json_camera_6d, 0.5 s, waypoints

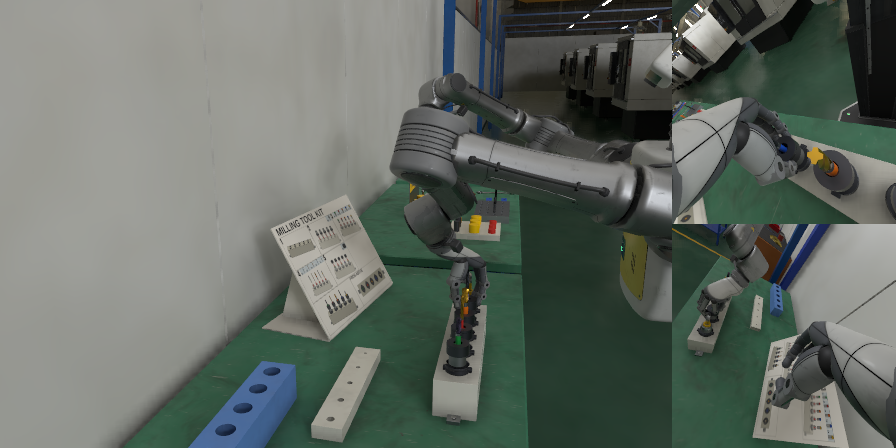R 218 -132 1565, 2 97 25, -65 21 -73, 8, tips 17 34 123, 18 68 124, 7 47 80, -11 43 71. L 287 169 1297, 2 97 25, -84 15 -52, 33, tips 15 -27 133, 25 -76 135, 6 -76 135, -11 -43 66. Base. Camera 627, -2 -97 -25
{"right": {"position": [0.218, -0.132, 1.565], "rotation": [0.761, 0.146, -0.632, -0.648, 0.205, -0.733], "gripper": 0.008, "thumb": [0.017, 0.034, 0.123], "index": [0.018, 0.068, 0.124], "middle": [0.007, 0.047, 0.080], "ring": [-0.011, 0.043, 0.071]}, "left": {"position": [0.287, 0.169, 1.297], "rotation": [0.541, 0.198, -0.817, -0.841, 0.150, -0.521], "gripper": 0.033, "thumb": [0.015, -0.027, 0.133], "index": [0.025, -0.076, 0.135], "middle": [0.006, -0.076, 0.135], "ring": [-0.011, -0.043, 0.066]}, "base": [0.000, 0.000, 0.000]}

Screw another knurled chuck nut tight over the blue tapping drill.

{"right": {"position": [0.219, -0.132, 1.566], "rotation": [0.761, 0.147, -0.632, -0.648, 0.205, -0.733], "gripper": 0.008, "thumb": [0.017, 0.033, 0.123], "index": [0.018, 0.068, 0.124], "middle": [0.007, 0.047, 0.080], "ring": [-0.011, 0.043, 0.071]}, "left": {"position": [0.287, 0.169, 1.298], "rotation": [-0.452, 0.231, -0.862, -0.892, -0.098, 0.441], "gripper": 0.019, "thumb": [0.015, -0.038, 0.132], "index": [0.025, -0.070, 0.134], "middle": [0.006, -0.071, 0.134], "ring": [-0.011, -0.044, 0.061]}, "base": [0.000, 0.000, 0.000]}
